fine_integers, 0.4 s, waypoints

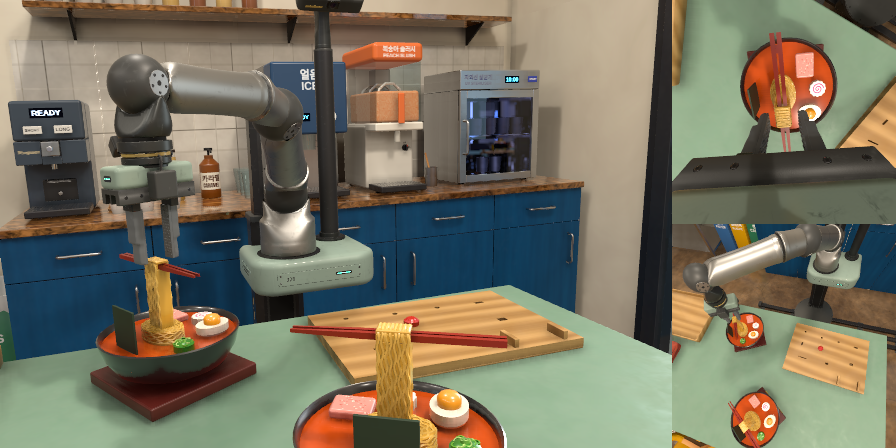R 625 -329 1055, 0 1 -100, -49 87 1, 36. Base. Camera 1393 -330 1224, -93 32 -19, 33 94 -3
62488,-32922,105463,7868,-30403,-87,3568,0,0,0

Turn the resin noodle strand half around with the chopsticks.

62431,-33097,102415,7754,-30464,-68,3568,0,22,0
